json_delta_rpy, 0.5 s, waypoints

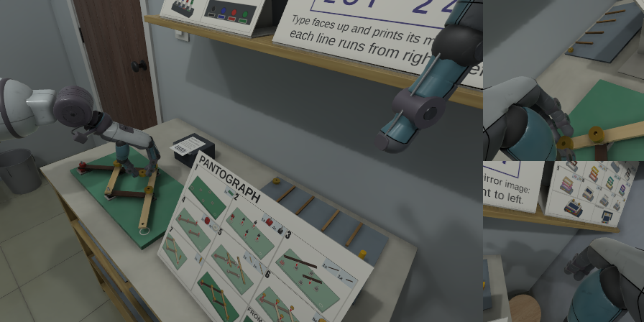R 590 -99 521, 0 -1 -100, 87 -50 0, 119, tips 21 -14 152, 30 130 154, 6 130 155. L 460 553 100, 2 -2 -100, -99 14 -2, 17, tips 22 -39 153, 34 -76 154, 9 -77 154. Base. Camera 334 -136 609, 48 66 -58, 83 -56 6

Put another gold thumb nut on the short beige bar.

{"right": {"position": {"x": 0.0, "y": -0.2, "z": 0.2}, "rotation": {"roll": -0.1, "pitch": -0.1, "yaw": 0.0}, "thumb": {"thumb_x": -0.1, "thumb_y": 0.0, "thumb_z": 0.0}}, "left": {"position": {"x": -104.5, "y": 34.7, "z": -11.3}, "rotation": {"roll": 0.1, "pitch": 0.0, "yaw": 26.2}, "grip": 0.02, "thumb": {"thumb_x": 0.5, "thumb_y": -8.1, "thumb_z": -2.3}, "index": {"index_x": -0.9, "index_y": 3.1, "index_z": -0.9}, "middle": {"middle_x": -0.3, "middle_y": 4.3, "middle_z": -1.6}}, "base": {"forward": 0.0, "left": -0.1, "turn_left": 0.0}}
